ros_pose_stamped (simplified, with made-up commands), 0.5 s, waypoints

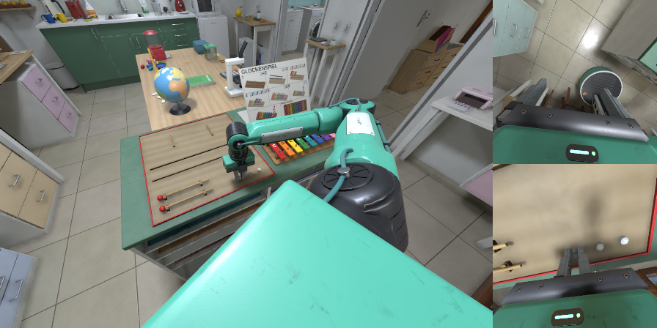R 421 -346 25, -1 0 -100, -39 -92 0, 13. L 442 446 318, 0 0 -100, 0 -100 0, 110. Base. Head -46 48. Camera 108 -57 579, 46 -48 -75, -72 -69 0
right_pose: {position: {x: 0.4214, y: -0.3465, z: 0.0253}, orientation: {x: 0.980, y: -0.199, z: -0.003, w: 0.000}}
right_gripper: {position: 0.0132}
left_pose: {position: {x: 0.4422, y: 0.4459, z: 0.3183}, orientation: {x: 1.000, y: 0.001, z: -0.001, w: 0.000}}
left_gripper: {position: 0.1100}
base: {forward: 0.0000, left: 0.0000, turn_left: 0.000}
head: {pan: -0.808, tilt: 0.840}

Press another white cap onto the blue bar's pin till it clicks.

right_pose: {position: {x: 0.4131, y: -0.4172, z: 0.0774}, orientation: {x: 0.980, y: -0.199, z: -0.003, w: 0.001}}
right_gripper: {position: 0.0000}
left_pose: {position: {x: 0.4420, y: 0.4460, z: 0.3184}, orientation: {x: 1.000, y: 0.001, z: 0.000, w: 0.000}}
